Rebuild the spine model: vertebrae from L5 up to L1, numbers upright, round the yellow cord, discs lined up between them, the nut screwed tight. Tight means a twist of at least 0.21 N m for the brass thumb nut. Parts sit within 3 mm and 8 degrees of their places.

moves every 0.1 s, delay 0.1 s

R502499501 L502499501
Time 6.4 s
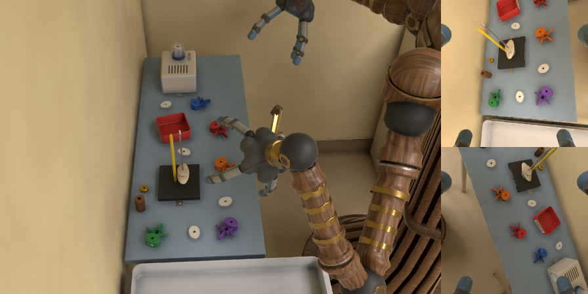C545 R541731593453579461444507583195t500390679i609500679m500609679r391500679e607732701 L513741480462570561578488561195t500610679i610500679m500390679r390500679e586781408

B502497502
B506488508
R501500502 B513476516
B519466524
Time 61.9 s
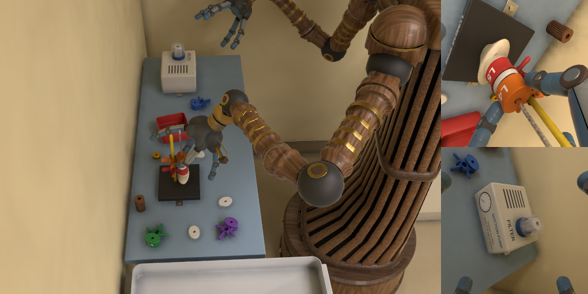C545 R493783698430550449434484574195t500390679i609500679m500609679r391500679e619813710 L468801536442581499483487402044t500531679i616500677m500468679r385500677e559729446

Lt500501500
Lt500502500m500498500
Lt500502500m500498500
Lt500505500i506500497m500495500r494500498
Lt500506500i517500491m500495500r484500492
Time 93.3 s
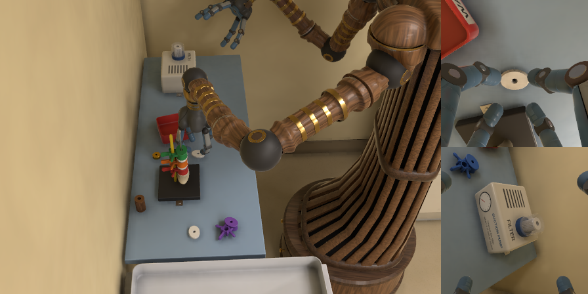C545 R493783698430550449434484574195t500390679i609500679m500609679r391500679e619813710 L477819571500600500585500553053t500536679i537500679m500464679r464500679e526734479

L500518500500501500500e500510504
L500517499e500509504
L501514500e500508503
L502510500501500500500
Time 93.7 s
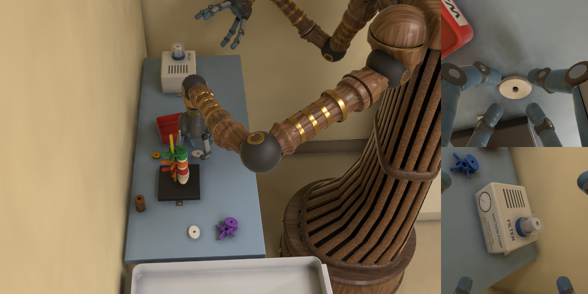C545 R493783698430550449434484574195t500390679i609500679m500609679r391500679e619813709 L477826571500600500585500553053t500536679i537500679m500463679r464500679e526737480

L501505499
Lt500497500i497500500m500503500r503500500
Lt500492500i491500500m500508500r508500500
Lt500488500i488500500m500512500r511500500
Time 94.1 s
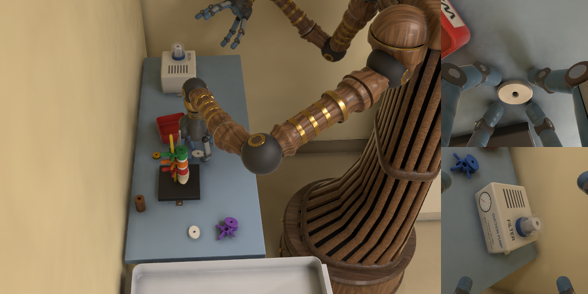C545 R493783698430550449434484574195t500390679i609500679m500609679r391500679e619813709 L477828571500600501585500553053t500536679i537500679m500464679r465500679e526738480

Lt500498499i497500499m500503499r502500499
Lt500495498i493500497m500507497r507500497
Lt500494497i490500495m500510495r510500495
Lr510500497
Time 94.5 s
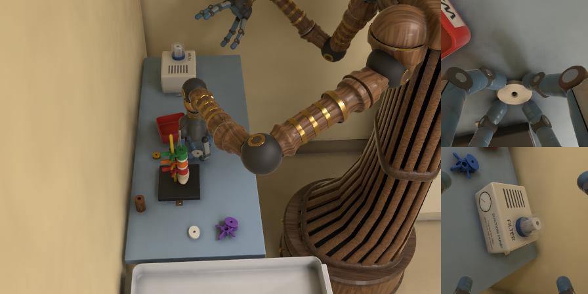C545 R493783698430550449434485574195t500390679i609500679m500609679r391500679e619813709 L477829571500600501585500553036t500528678i528500678m500472678r472500678e526738480

Lm500508497
hold
hold
L501493499
L501482499500501501500
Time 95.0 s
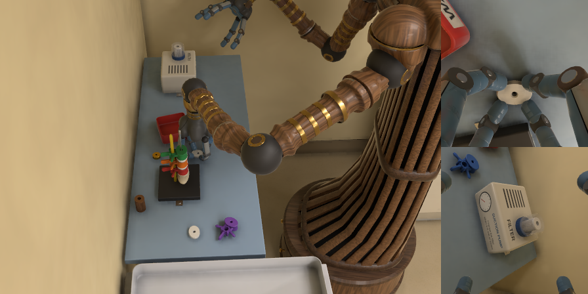C545 R493783698430550449434484574195t500390679i609500679m500609679r391500679e619813709 L477828571500600501585499553034t500527678i527500678m500473678r473500678e526738480

L501468498500505505500e501480491
L502458497501510509500e504474486
L502454496501516514500e509473480
L501454494500521518500e514472475
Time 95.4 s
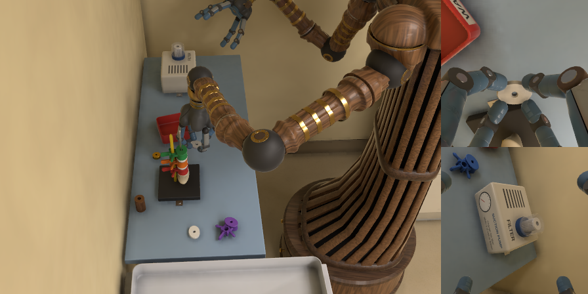C545 R493783698430550449434485574195t500390679i609500679m500609679r391500679e619813709 L477814570490600502590508543034t500527678i527500678m500473678r473500678e527731476

L500453491498524519500e516469475
L499452488496526517500e517465477
L497450485493527512500e516459482
L495448481490527506500e514451487
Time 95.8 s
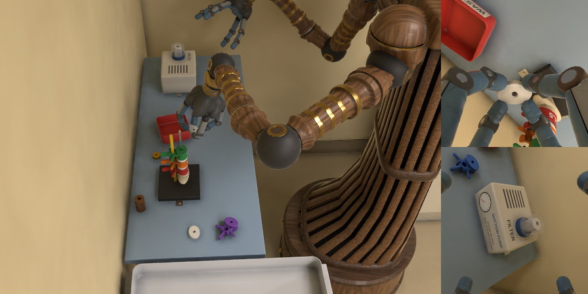C545 R493783698430550449434484574195t500390679i609500679m500609679r391500679e619813709 L476792566466594506594534506034t500527678i527500678m500473678r473500678e534716465

L494450478488527498500
L491452475487526491500
L489459473489524486500
L489465472492523483500
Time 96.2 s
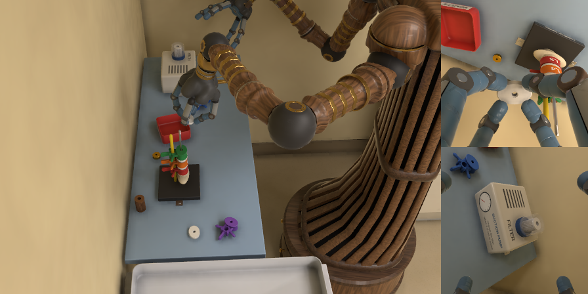C545 R493783698430550449434484574195t500390679i609500679m500609679r391500679e619814710 L473773557470595503589530466034t500527678i527500678m500473678r473500678e540695461

L488473468495521482500
L488481464496518482500i492499497r509501495e493495508
L490493468498512488500
L493503477499505495500
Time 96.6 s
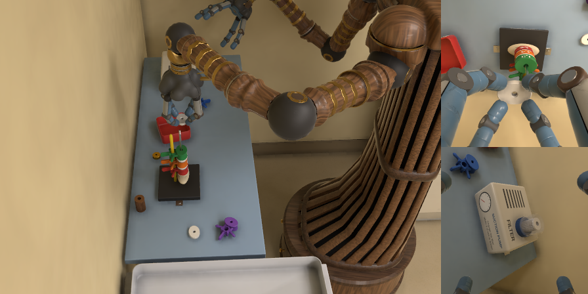C545 R492783698430550449434484574195t500390679i609500679m500609679r391500679e619813710 L468761541497600501576502435034t500527678i527500678m500473678r474501678e540690463

L498506487499501498500
hold
hold
hold
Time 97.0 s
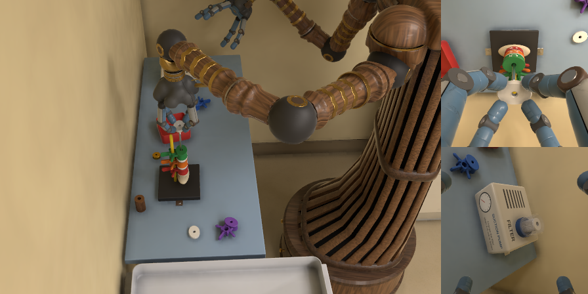C545 R493783698430550449434484574195t500390679i609500679m500609679r391500679e619813709 L467762536501600500574500433034t500527678i527500678m500473678r474501678e540691462

hold
hold
L500504500500501499500
L500509500
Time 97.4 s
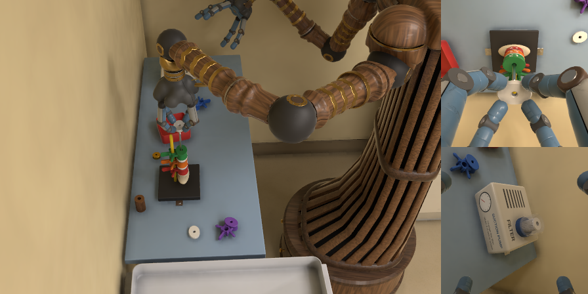C545 R493783698430550449434484574195t500390679i609500679m500609679r391500679e619813709 L467763536501600500574499433034t500527678i527500678m500473678r474501678e540691462

L500511501500501499500
L501511501
L502515500e497505502
L502521500
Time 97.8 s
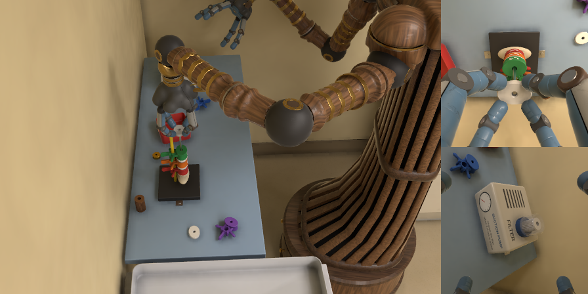C545 R492783698430550449434484574195t500390679i609500679m500609679r391500679e619813709 L466767536502600500573498432034t500527678i527500678m500473678r474501677e539695462

L501525500
L501528500
L501527500
L501523500t500494497i492501496m501508497r509500496e496513502
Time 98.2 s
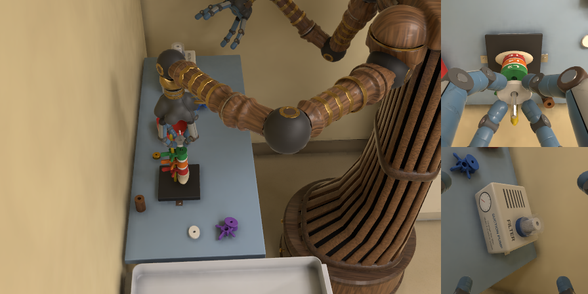C545 R493783698430550449434484574195t500390679i609500679m500609679r391500679e619813710 L466780536502600500573498432034t500527678i527500678m500473678r474501678e538700462

L501517500e497507502
L502511501t500496498i494500497m501506498r506500497
L502505500t500499499i498499499m500502499r502500499
Lt500501500i500499500m499500500r499500500
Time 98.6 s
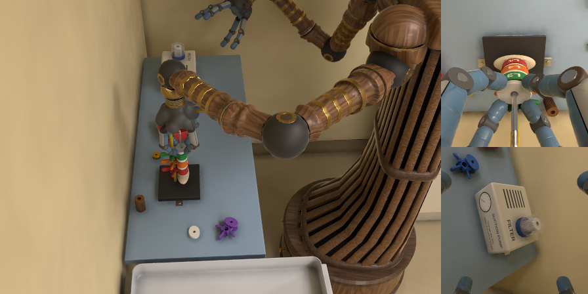C545 R493783698430550449434484574195t500390679i609500679m500609679r391500679e619813709 L466787537502600500573498432034t500527678i527501678m501473678r474500678e537704462

Lt500501500i501499500m499499500r499500500
L501500500t500502500i502500500m500498500r498500500
Lt500502500i503500500m500497500r498500500
Lt500504500i504500500m500496500r496500500
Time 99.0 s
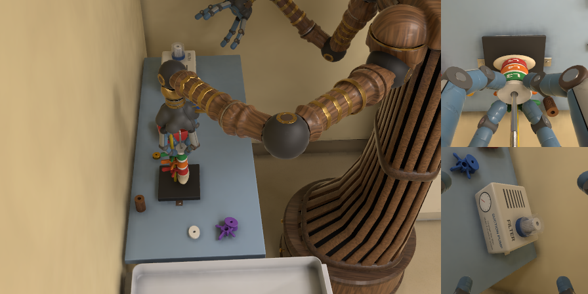C545 R493783698430550449434484574195t500390679i609500679m500609679r391500679e619813709 L466787536502600500573498432037t500529678i529500678m500472678r472500678e538704462

hold
Lt500503500i503500500m500497500r497500500
Lr497500501
Lt500501501
Lt500501501m500499501
L501498500
hold
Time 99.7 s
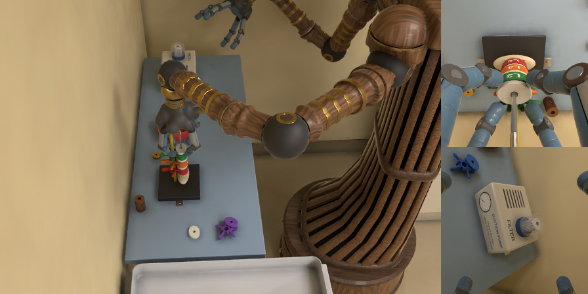C545 R493783698430550449434484574195t500390679i609500679m500609679r391500679e619813709 L466787536502600500573498432047t500534679i534500678m500467678r466500679e538704462

L501499500
hold
Li501500501
L501497500
L501487500
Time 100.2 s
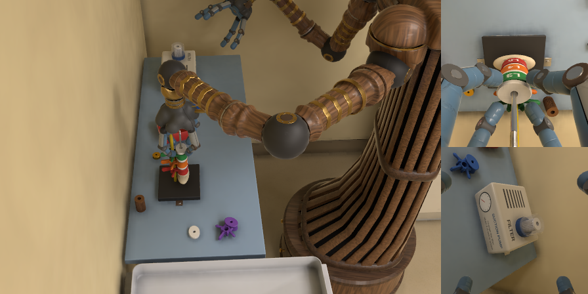C545 R493783698430550449434484574195t500390679i609500679m500609679r391500679e619813709 L466787536502600500573498432048t500534679i534500679m500466679r466500679e538704462

L501474500
L502461501e500481503
L502456507500501501500t500501500m500499500r499500501e499475506
L503468526500506507500e495482509
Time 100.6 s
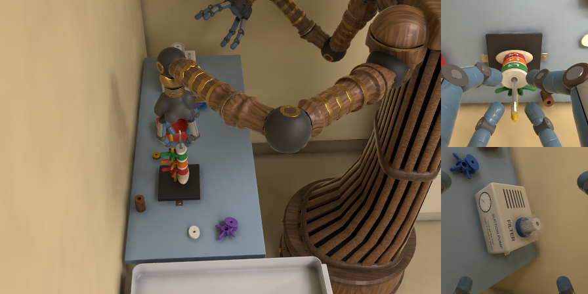C545 R493783698430550449434484574195t500390679i609500679m500609679r391500679e619813709 L466774537502600500573499432048t500534679i535500679m500466679r466500679e538699462

L504488546500510514500t500501500i501500500m500498500r498500500e491493511
L505507555501515520500t500501500m500499500e490504510
L506520556502519523500t500501500m500499500e491513507
L506527555502520523500e489521507
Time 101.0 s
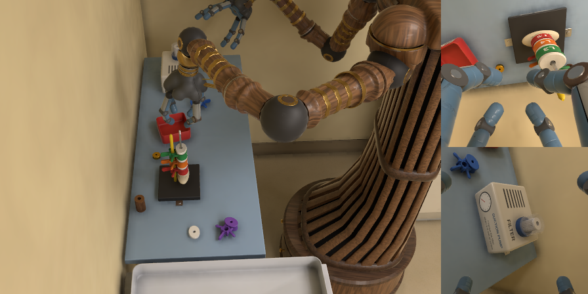C545 R493783698430550449434485574195t500390679i609500679m500609679r391500679e619813710 L467771556479598502558514420051t500535679i535500679m500464679r464500679e536694465

L506530554502520521500t500501500i501500500m500499500r499500500e486526510
L505532553502520515500e482528517
L505533553500520509500t500501500i501500500m500499500e478526524
L504533553498520503500e474520535
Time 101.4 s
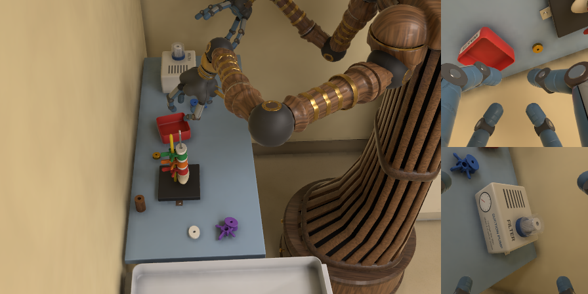C545 R493783698430550449434484574195t500390679i609500679m500609679r391500679e619813709 L467783578457590512530527408053t500536679i536500679m500464679r464500679e529703471

L503532553496520497500t500501500i501500500m500499500r499500500e472513542
L502532553493521489500e470511552
Re499500501 L501531552491521484500e469511562
L500530550490520482500
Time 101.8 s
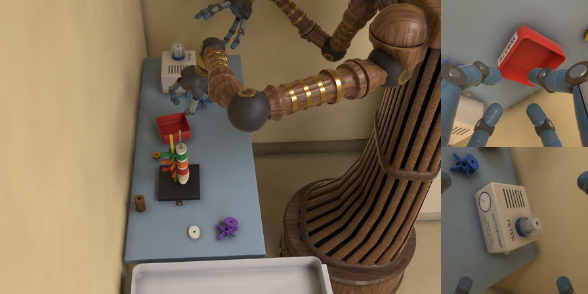C545 R493783698430550449434484574195t500390679i609500679m500609679r391500679e619813709 L468799604471594517498518402055t500537679i537500679m500463679r463500679e517709490

L500526548490519481500t500501500i501500500m500499500r499500500
L501525548491516482500
L502523547493513485500e489522576
L503517539496508491500
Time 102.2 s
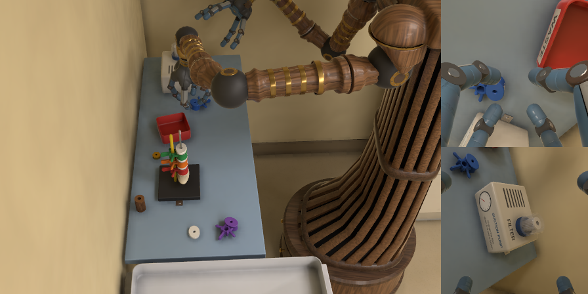C545 R492783698430550449434485574195t500390679i609500679m500609679r391500679e619813709 L469812626502600507475507404056t500538679i538500679m500462679r462500679e507718522

L503510527498503497500
L502505513
hold
L500499498501500501500
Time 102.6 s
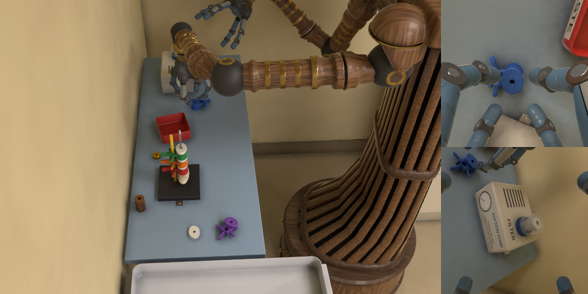C545 R493783698430550449434485574195t500390679i609500679m500609679r391500679e619813709 L470816637509600503470506405057t500538679i538500679m500462679r462500679e505723540

hold
L501500499
L500508499500500501500
L500519498
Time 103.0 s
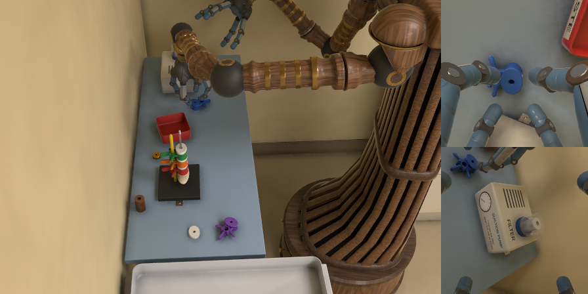C545 R493783698430550449434485574195t500390679i609500679m500609679r391500679e619813709 L470816636508600504470506405057t500538679i538500679m500462679r462500679e505723540

L501522498e501513506
L501519498e501509505
L501511499
hold
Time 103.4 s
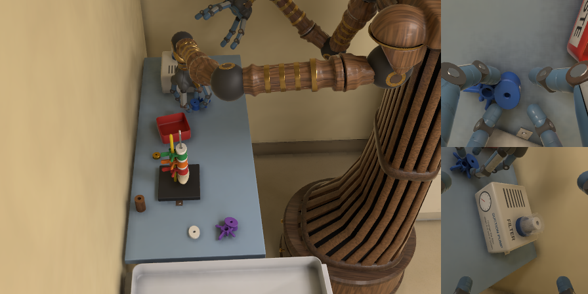C545 R493783698430550449434485574195t500390679i609500679m500609679r391500679e619813709 L470826636508600504470506405057t500538679i538500679m500462679r462500679e506727541

hold
Lt500498500i497500500m500503500r502500500
Lt500492500i491500500m500508500r508500500
Lt500487500i487500500m500513500r512500500
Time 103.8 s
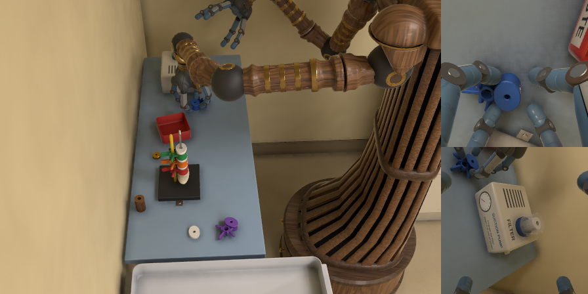C545 R493783698430550449434485574195t500390679i609500679m500609679r391500679e619813709 L470826636508600504470506405056t500538679i538500679m500462679r462500679e506728541

Lt500487499i486500499m500514499r513500499
Li496499498m501504498r510500499
Lt500500498i494497496m502506496r502500498
Lt500498497i489497494m503511494r504500496
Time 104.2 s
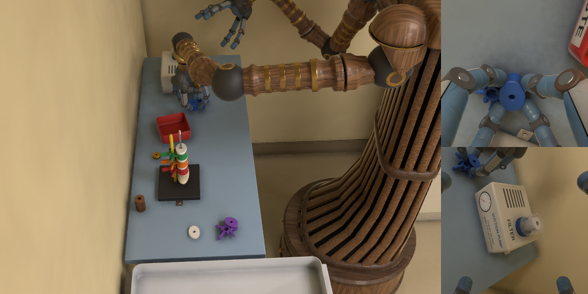C545 R493783698430550449434485574195t500390679i609500679m500609679r391500679e619813709 L470826636508600504470506405036t500525679i530502680m498469680r474500679e506728541

L501500499
Lt500499499i491497496m503508496r502500498
hold
hold
Lr502499499
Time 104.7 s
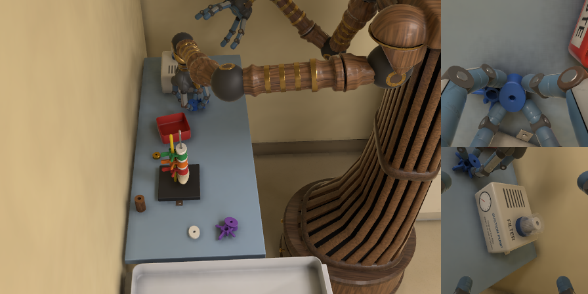C545 R493783698430550449434485574195t500390679i609500679m500609679r391500679e619813709 L470826636508600504470506405036t500526677i529503679m497470679r474501677e506728541

hold
L501498499
L501491499
L501482498
L501471490501496502500m503507497
L501464480502491505500e499477470
